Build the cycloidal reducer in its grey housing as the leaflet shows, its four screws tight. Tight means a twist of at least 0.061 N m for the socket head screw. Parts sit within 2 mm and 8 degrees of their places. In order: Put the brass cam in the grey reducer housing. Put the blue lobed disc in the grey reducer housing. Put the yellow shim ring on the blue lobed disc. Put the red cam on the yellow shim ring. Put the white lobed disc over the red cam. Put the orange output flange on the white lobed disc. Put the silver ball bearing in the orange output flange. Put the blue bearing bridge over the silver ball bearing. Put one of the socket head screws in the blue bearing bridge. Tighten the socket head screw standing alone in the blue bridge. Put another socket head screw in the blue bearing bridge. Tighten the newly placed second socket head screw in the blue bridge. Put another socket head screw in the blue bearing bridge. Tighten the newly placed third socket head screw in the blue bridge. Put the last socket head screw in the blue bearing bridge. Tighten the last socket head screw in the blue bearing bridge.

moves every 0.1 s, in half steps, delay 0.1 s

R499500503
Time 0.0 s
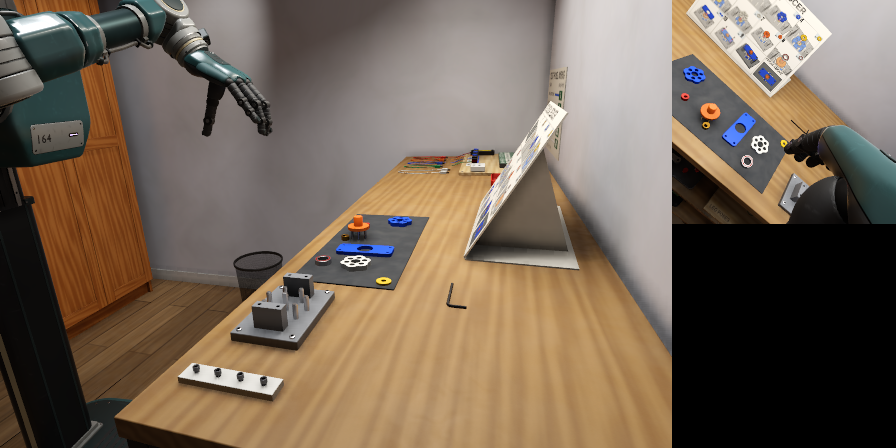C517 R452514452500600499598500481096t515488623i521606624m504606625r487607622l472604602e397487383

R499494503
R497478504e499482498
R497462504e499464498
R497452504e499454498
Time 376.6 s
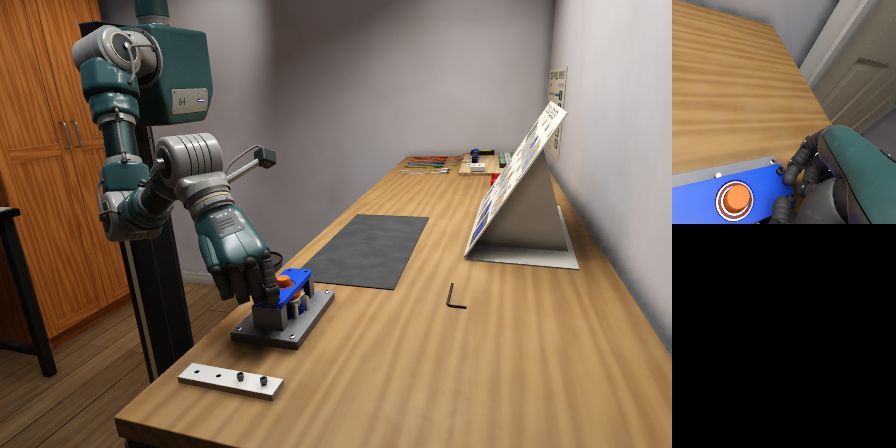C517 R471566383516598508550499413005t518533605i518561607m507543574r490540565l478539559e397552453

Rt499497502i499502501
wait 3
R499500503t500500499i500499499
R497496504500498500500t501504498i501495498m500500498r500500498l501500498
R497490504497486499500t501507497i501493497m500500497r500500497
R498484501494470496500t501507497i501493497m500500497r500500497l501500497
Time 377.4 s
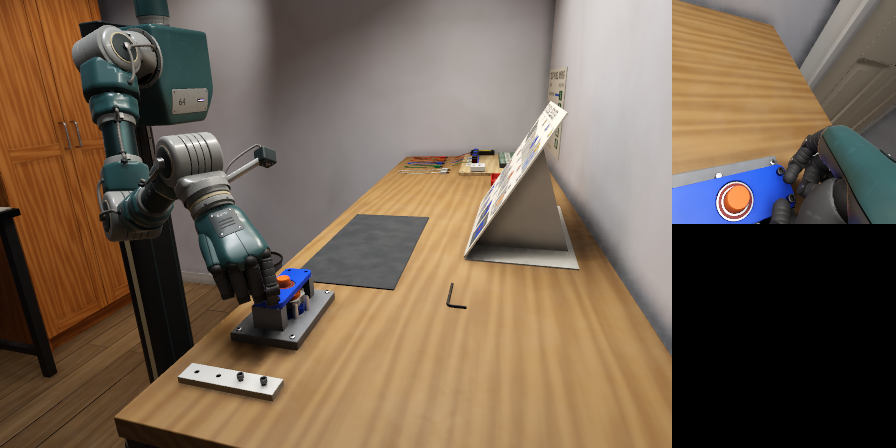C517 R471566383516598509550499414006t517532606i518562607m507543573r490540566l479539559e397552453

R498486501491454496500t501505498m500500497r500500497
R498492501493456495500t499496503i499504503m499500502r500500502l500500502
R498496501496476497500r500500502l500500502
Rr500500502
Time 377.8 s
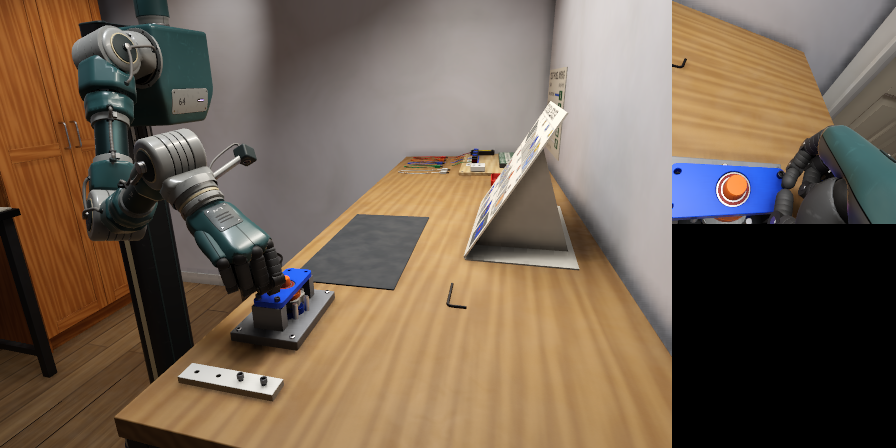C517 R471564383516598508572494431000t518538604i519557605m506543570r490540563l479539557e391550448

Rm500500502r500500502l500500501
R499498503500500500500t500499500
R498494501497488499500
R498490501495472498500
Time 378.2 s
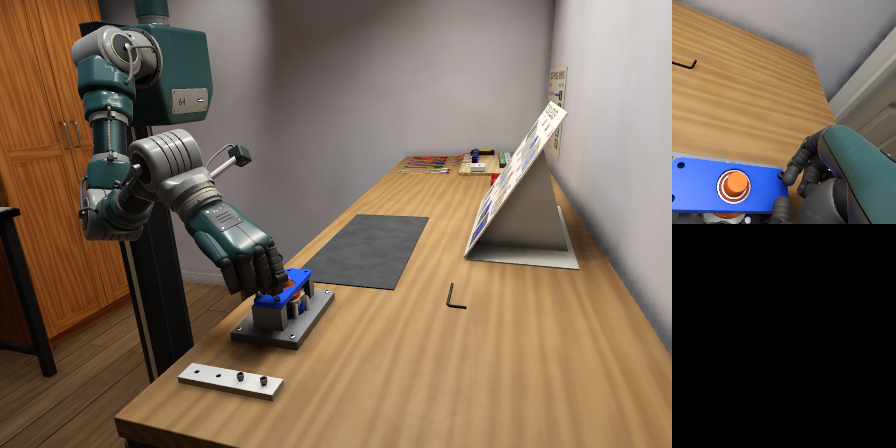C517 R471564383515598508574494433004t517533606i518561608m506543574r490540566l479539559e391549447

R496490502494458496500
R497492504493448495500
R499494503492444493500
R498494501492444493500
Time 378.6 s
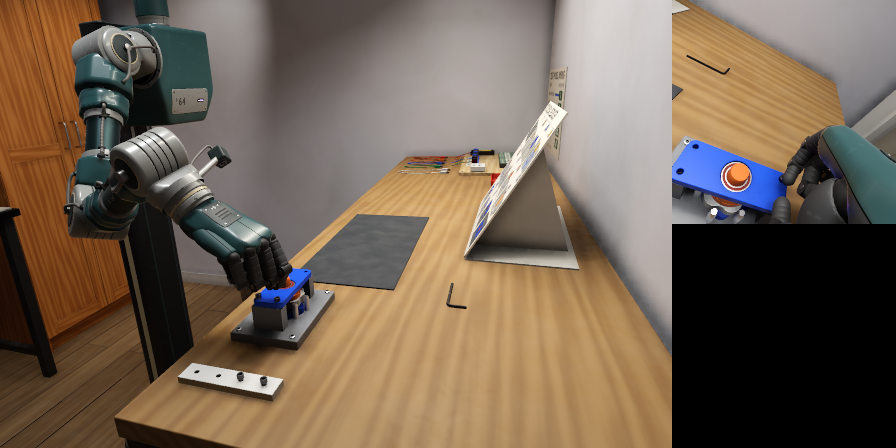C517 R471562383515599508590490458004t517533606i518561608m506543574r490540566l479539560e387546441

R498494501493444495500
R499496503491444496500
R498496501490444494500
R496496502492444493500
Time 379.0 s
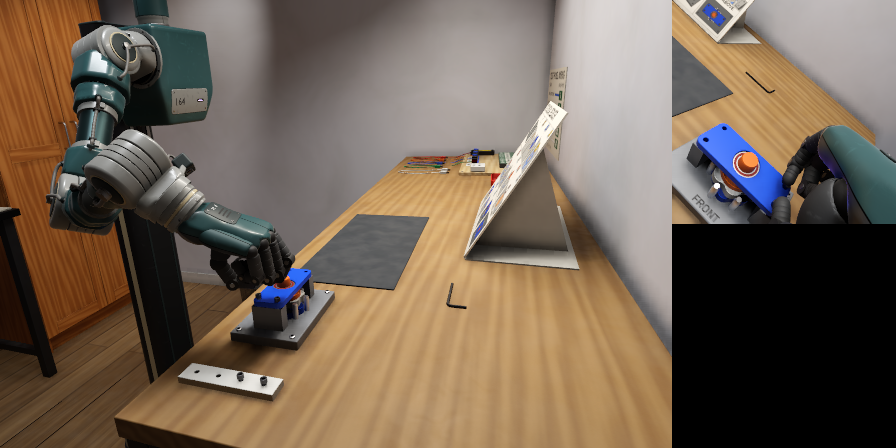C517 R471562383515599508599485500004t517533606i518561608m506543574r490540566l479539560e387540433

R496496502493444495500
R496498502491446496500
R496498500494462496500
R496498502497484499500
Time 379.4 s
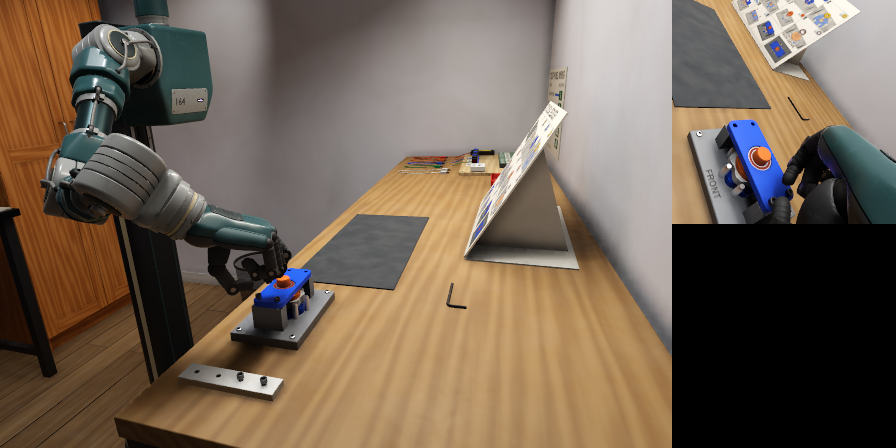C517 R471562383515598508590483541004t517533606i518561608m506543574r490540566l479539560e392532426

hold
hold
R499504503
R499512503
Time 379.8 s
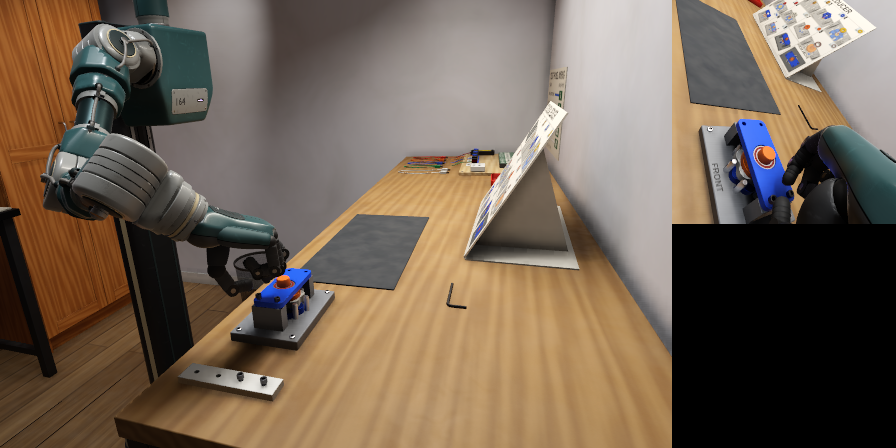C517 R470562382515599508586483547004t517533606i518561608m506543574r490540566l479539560e393531425

R499514503
R499512503
R499508503
R497504504
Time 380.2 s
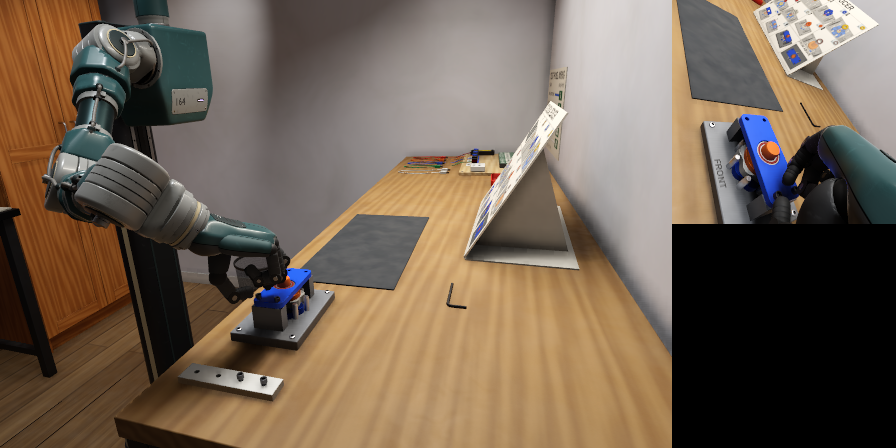C517 R471565382515599508586483547004t517533606i518561608m506543574r490540566l479539560e393531426

R497502504
hold
R499498503
hold
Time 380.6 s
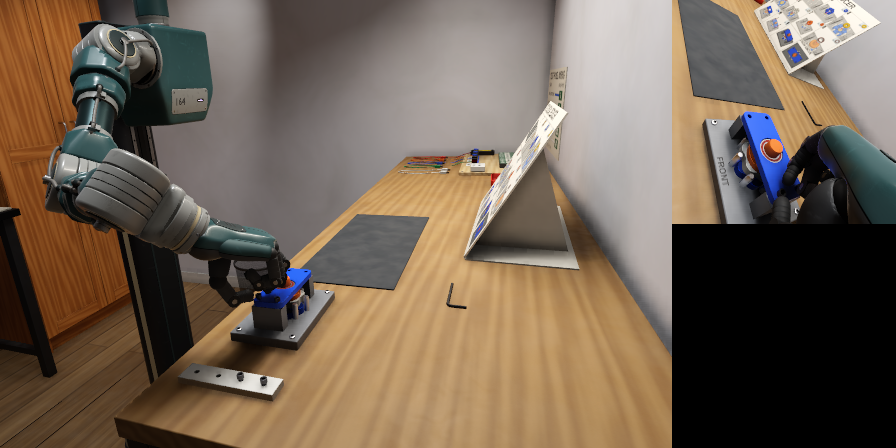C517 R470566382515599508586483547004t517533606i518561608m506543574r490540566l479539560e393532426

Rt500503500i500497500
Rt500505500i501495500
Ri501495500
Ri501495500
Rt500497500i500495500
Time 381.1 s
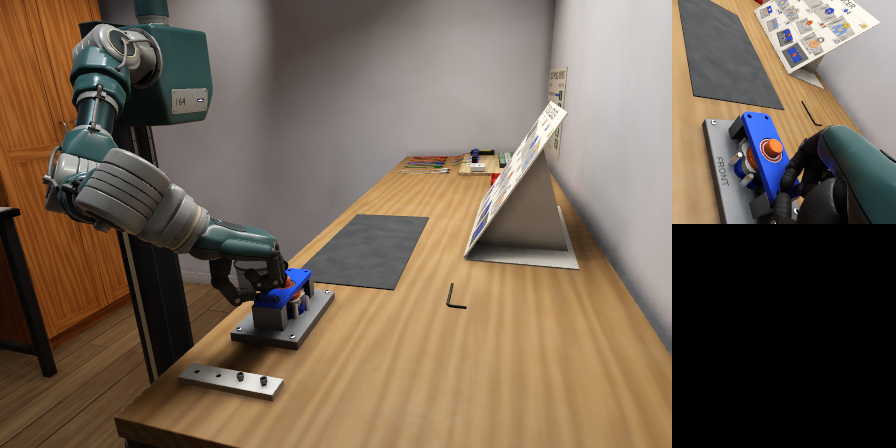C517 R470566382515599508586483547000t517537607i519556608m506543574r490540566l479539560e393532426

Rt500498499i500498499
Rt500501498i500497497m500500498r500501498l500500498
Ri501497497m500500497r500500497l500500497
Rt501504499i501496498m500500497r500500497
Ri501495498m500500497r500500497l501501497
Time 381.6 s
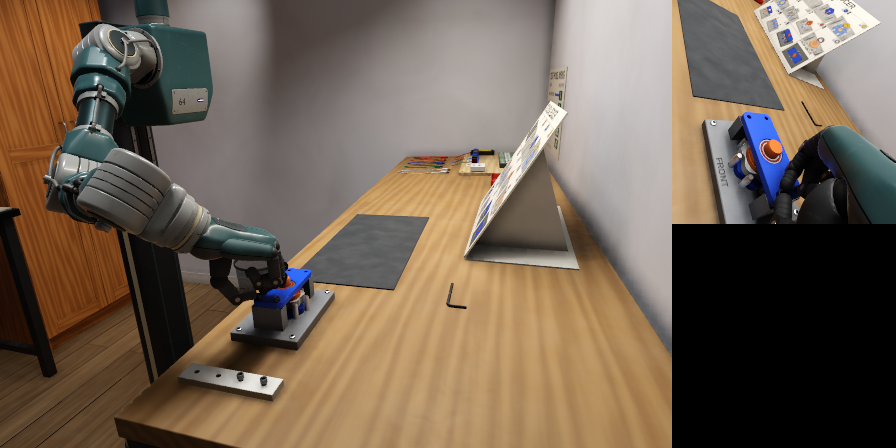C517 R471566382515599508586483547000t517536605i519554608m506543572r490540564l479539557e393532426

Rm500500497r500500497
Rm500500497r500500497l501501498
Rm500500497r500500497l500500498
Rm500500497l500500498
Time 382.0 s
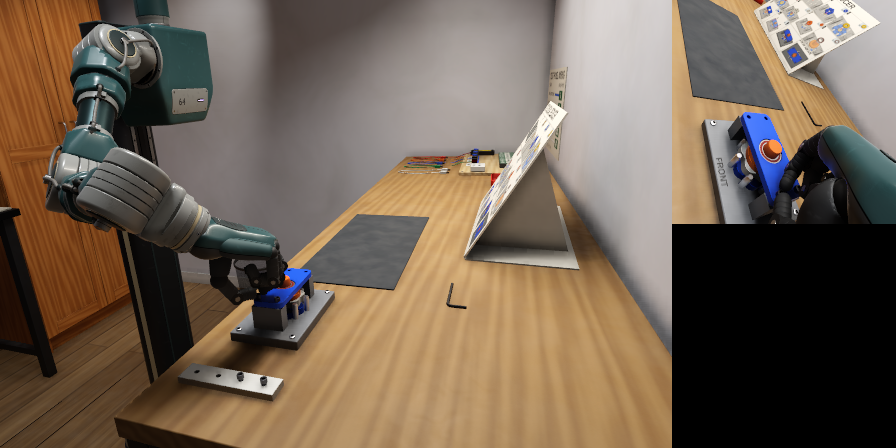C517 R471565382515599508586483547000t518536606i519554608m506543568r490540560l479540554e393532426

Rm500500497r500501497l500500498
hold
Rm500501498l500501499
Rm500501498r499501499l500501499
hold
hold
Rm500501500r500501499
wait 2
Rt500502499i500499499m500499501r500499501l500500501
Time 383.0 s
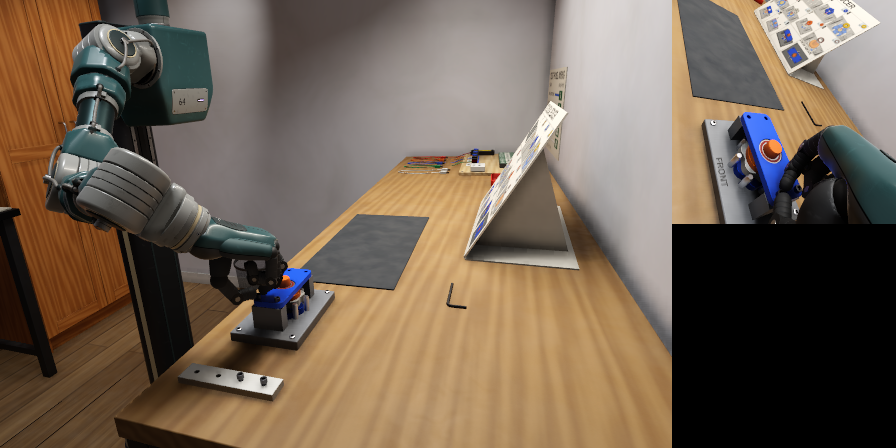C517 R471565382515599508586483547000t518536606i519554608m506545563r490542556l478541551e393532426

Rt500498500i500504500m500499502r500499502l500499502
Rt499497500i501505500m500499503r500499503
Rt497497500i504503500l501500502
Rt493499500i506500500m500500502r500500502l501500502
Rt492501500i507497500m500500502r500500502
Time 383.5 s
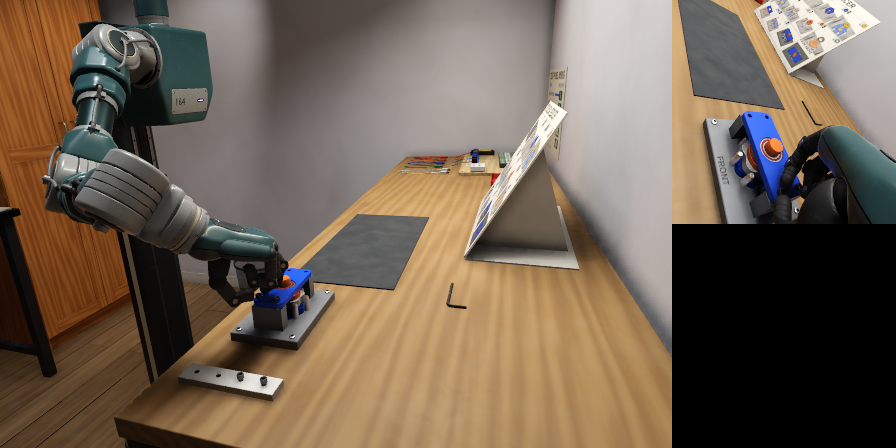C517 R470566382515599508587483547002t516534606i521559608m506544566r490541559l478541553e393532426

Rt495503500i504496500
Rt500504500i500495500r500500501l500500501
Rt504507499i496493498m500500501
Rt505507498i495493497r500500501
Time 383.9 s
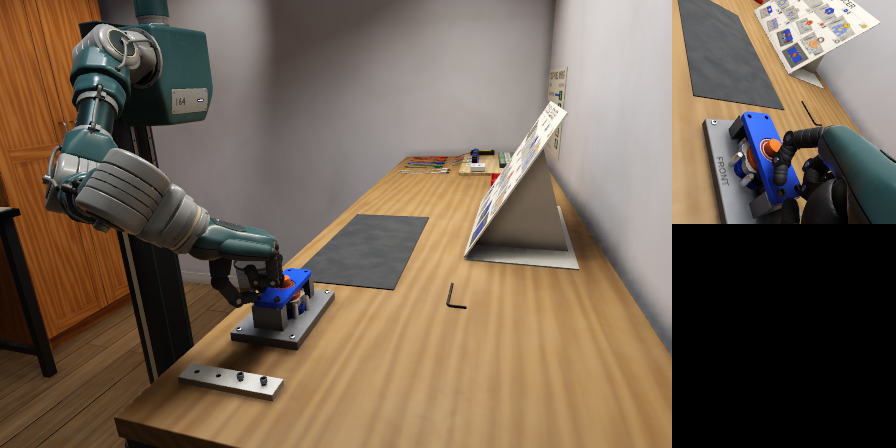C517 R470566382515599508586483547000t510537606i527554608m506544568r490541561l479540555e393532426

Rt505504499i497495498m500500501
hold
Rt505504498i498495497l500500501
Rt505504497i497495496m500500501
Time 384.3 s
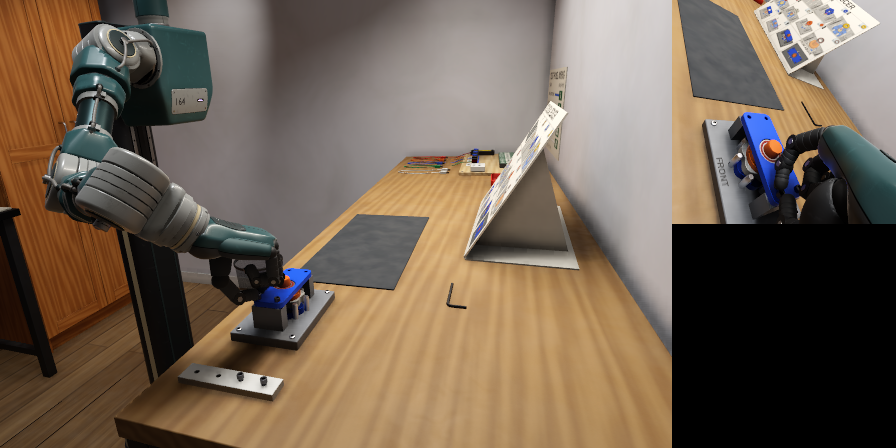C517 R470565382515599508586483547000t513538607i524553609m506544569r490541562l479540556e393532426

Ri496495497r500500501
Rt505505497
Ri498495497
Rt504506497
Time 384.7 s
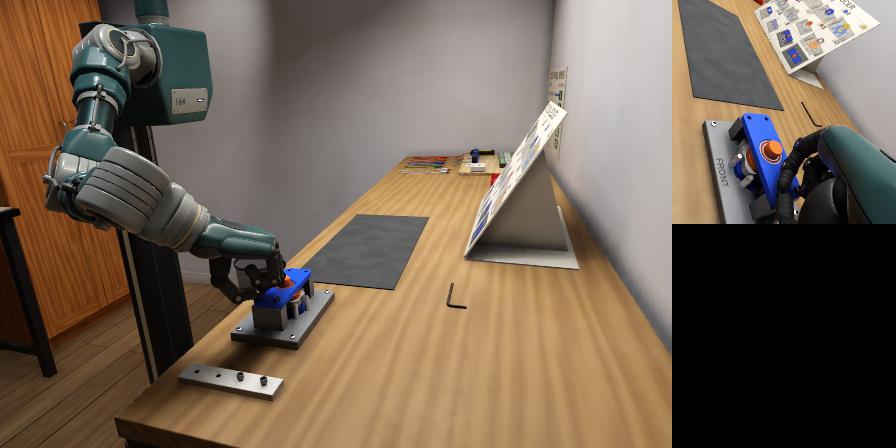C517 R470565383515599508586483547000t516537606i520554609m506544570r490541563l478540556e393532426

Rt504506497
Rt502499500i499501500
Rt502498499i499504500
Rt501497499i499505500
